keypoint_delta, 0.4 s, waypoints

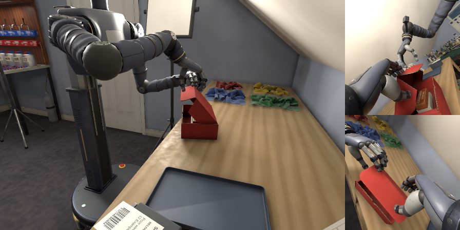R 81 212 809, 3 100 2, 97 -3 24, 52, tips 15 13 124, 21 80 125, 4 80 125, -13 81 122, -27 83 109. L 103 256 946, 5 53 -84, -4 85 53, 56, tips 15 -11 125, 20 -83 125, 4 -82 125, -13 -83 122, -28 -85 109. Base. Camera 1177, 0 39 92, 100 0 0

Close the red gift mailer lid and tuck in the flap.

R500533514514502500505496497t500500500i500500500r500500500l500500500 L501501499500498499501506503t500500500i500507500m500500500r500500500l500501500 B500500500
